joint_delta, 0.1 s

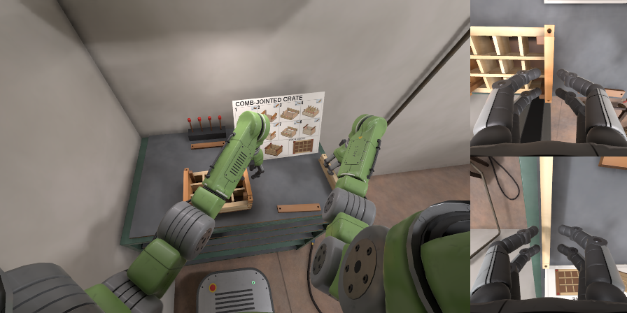R joints 35 13 45 45 134 129 5, 495 -489 96, 0 1 -100, -6 100 1, 30, tips 18 -23 146, 18 23 146, -18 23 147, -18 -23 146. L joints -37 5 68 35 127 138 -104, 474 -96 165, 1 1 -100, 3 -100 -1, 24, tips 18 20 147, 18 -20 146, -18 -20 147, -18 20 146. Torso joints 834. Base. Head -6 54. Camera 107 -11 791, 58 -6 -81, -11 -99 0

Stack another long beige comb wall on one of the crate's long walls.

R503506490503502491524499t500500500i500500500m500500500r500500500 L500499501500500500500499i500501500m500500500r500500500 B500500500 E500500
